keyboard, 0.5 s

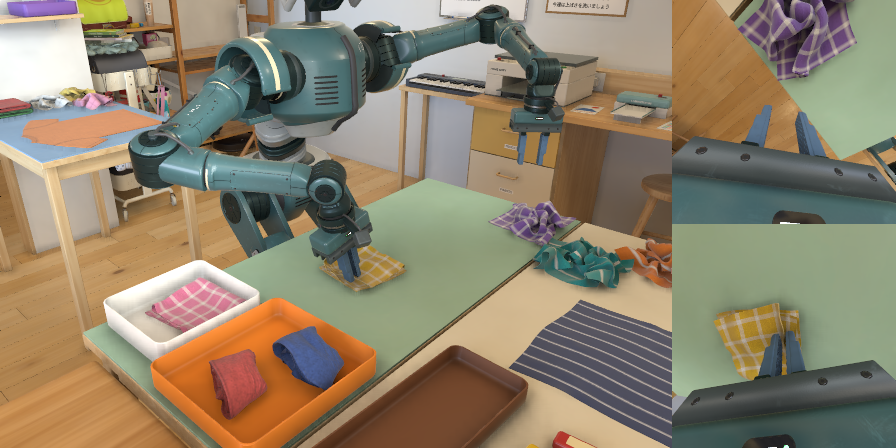R 25 543 939, 20 96 20, -70 29 -65, 8. L 467 446 1313, -1 100 0, -100 -1 7, 35. Base. Camera 565, 0 42 91, 100 1 0

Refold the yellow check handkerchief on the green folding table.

R> a1 f1 w1 i1 l1 x8
